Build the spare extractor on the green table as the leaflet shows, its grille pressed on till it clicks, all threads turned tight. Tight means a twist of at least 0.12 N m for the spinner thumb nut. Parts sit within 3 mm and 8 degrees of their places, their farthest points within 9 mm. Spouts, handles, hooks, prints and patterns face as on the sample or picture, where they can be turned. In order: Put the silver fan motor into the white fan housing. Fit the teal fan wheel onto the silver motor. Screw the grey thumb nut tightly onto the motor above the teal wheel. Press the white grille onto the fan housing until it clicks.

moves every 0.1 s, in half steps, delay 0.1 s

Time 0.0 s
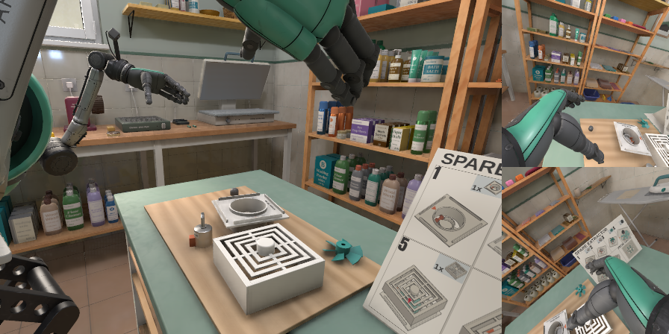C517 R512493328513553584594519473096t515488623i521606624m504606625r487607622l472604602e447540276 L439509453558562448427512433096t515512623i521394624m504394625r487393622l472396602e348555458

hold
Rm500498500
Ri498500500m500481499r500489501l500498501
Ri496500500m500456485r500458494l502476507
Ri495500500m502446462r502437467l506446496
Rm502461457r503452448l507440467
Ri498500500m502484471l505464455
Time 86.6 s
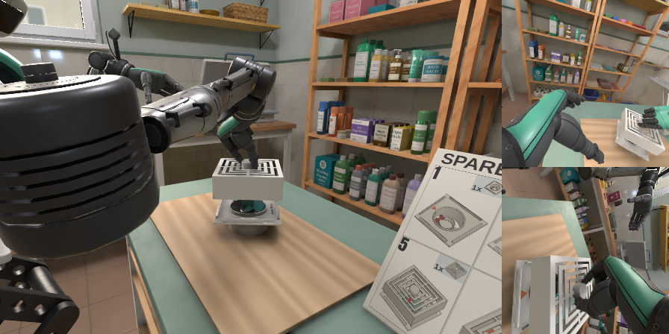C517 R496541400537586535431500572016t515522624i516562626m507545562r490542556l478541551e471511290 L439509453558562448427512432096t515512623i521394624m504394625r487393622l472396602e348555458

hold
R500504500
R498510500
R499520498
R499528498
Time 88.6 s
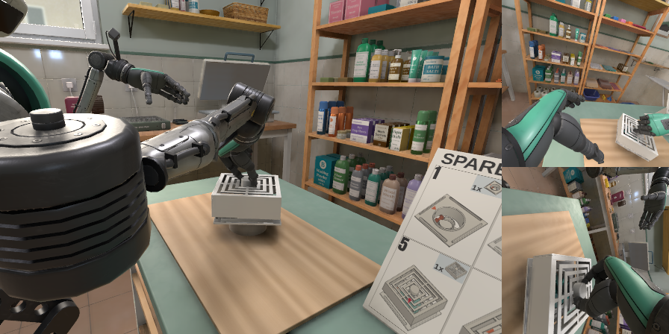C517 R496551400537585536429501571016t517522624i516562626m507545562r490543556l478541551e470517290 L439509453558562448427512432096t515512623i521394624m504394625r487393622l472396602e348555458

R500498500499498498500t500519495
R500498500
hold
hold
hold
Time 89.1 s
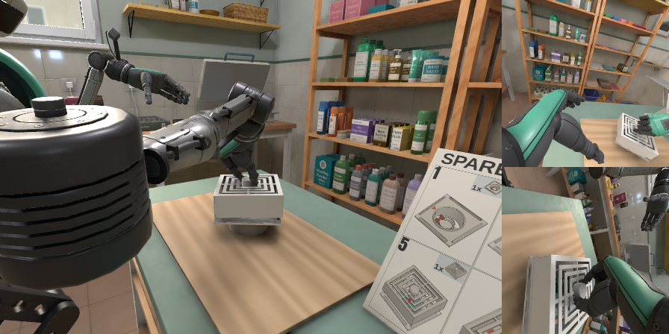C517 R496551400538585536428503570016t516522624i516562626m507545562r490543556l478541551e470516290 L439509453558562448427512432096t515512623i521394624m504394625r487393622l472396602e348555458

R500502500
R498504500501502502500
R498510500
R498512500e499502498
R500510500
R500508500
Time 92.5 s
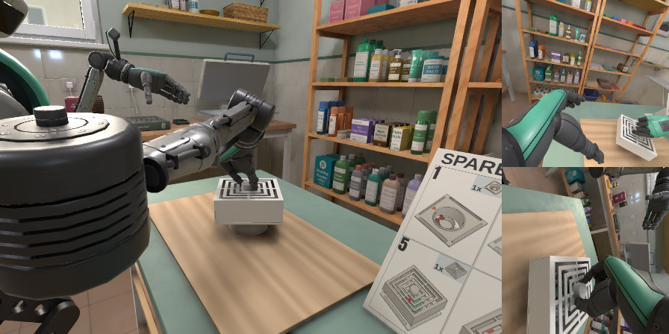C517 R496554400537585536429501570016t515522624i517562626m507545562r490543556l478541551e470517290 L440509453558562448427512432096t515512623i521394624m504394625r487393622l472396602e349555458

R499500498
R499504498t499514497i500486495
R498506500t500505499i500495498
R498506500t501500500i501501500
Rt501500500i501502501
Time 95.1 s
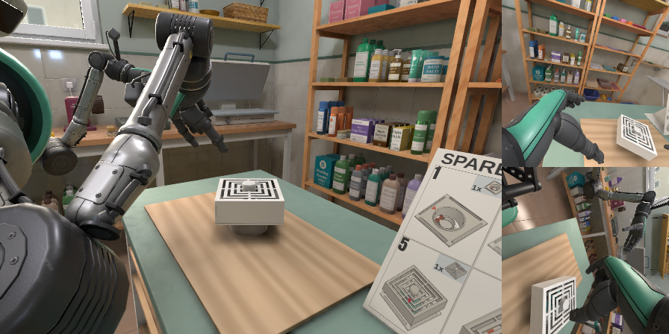C517 R477528384542584534430506571054t515500625i515594625m507544574r490540566l479539559e463534287 L439509453558562448427512432096t515512623i521394624m504394625r487393622l472396602e348555458

hold
hold
hold
hold
hold
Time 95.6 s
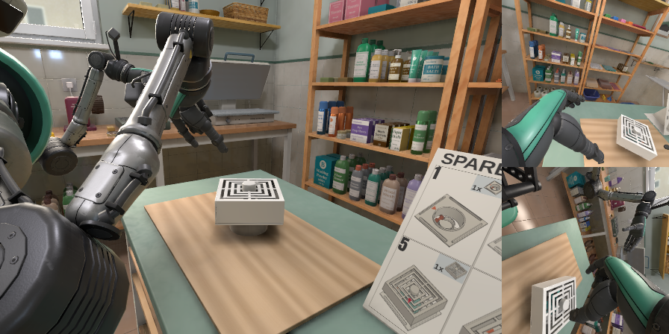C517 R477528384542584534430506571054t515500625i515594625m507544574r490540566l479539559e463534287 L439509453558562448427512432096t515512623i521394624m504394625r487393622l472396602e348555458

done
